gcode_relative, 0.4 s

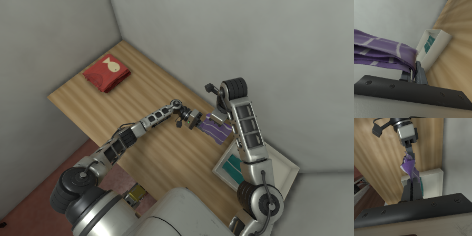R 518 28 1070, 0 -16 -99, 100 -1 0, 3. L 521 28 909, 3 -100 -1, -21 0 -98, 11. Base. Camera 224 61 1653, 31 16 -94, 63 -77 8

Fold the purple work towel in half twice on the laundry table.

T1 G91 G1 X0.0 Y0.0 Z0.0 A0.0 B0.0 C0.0 S4.1
T2 G91 G1 X-0.1 Y0.0 Z-10.4 A-0.2 B3.0 C0.0 S5.3
